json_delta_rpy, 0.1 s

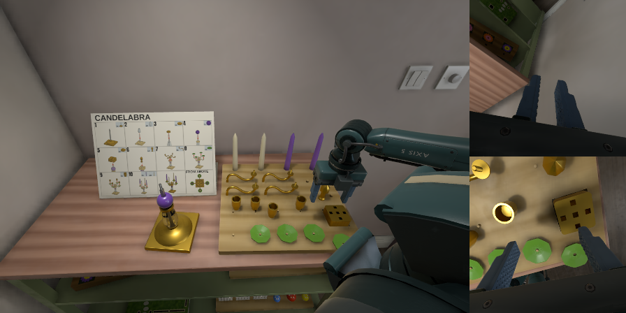R 269 -499 115, 1 -3 -100, -62 -78 1, 76. L 376 358 235, 35 1 -94, -3 100 0, 20. Base. Head -35 37. Camera 100 -50 567, 65 -46 -61, -58 -81 0

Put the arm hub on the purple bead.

{"right": {"position": {"x": -7.4, "y": -11.6, "z": -11.2}, "rotation": {"roll": 0.5, "pitch": 0.1, "yaw": 1.0}}}
